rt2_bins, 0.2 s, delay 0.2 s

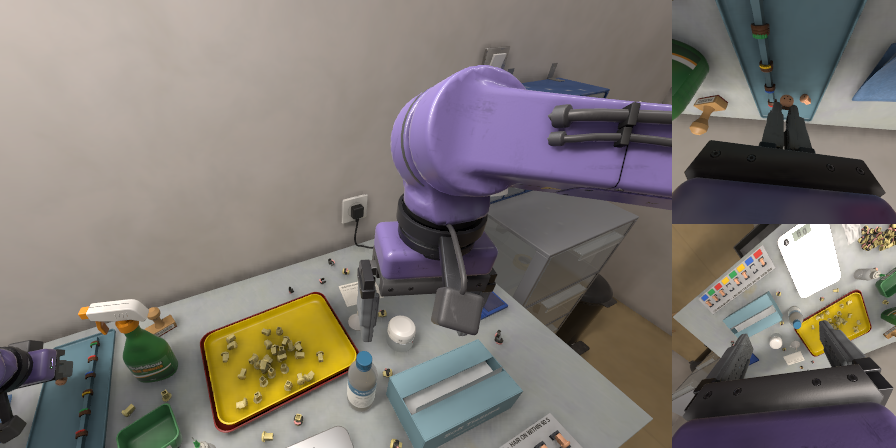R 341 -106 375, 0 0 -100, 0 100 0, 94. L 494 508 68, 48 10 -87, -20 98 0, 9. Base. Camera 137 -6 668, 80 -6 -60, -7 -100 0

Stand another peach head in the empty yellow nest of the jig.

0 128 128 128 128 128 128 0 137 121 162 125 141 130 235 128 128 128
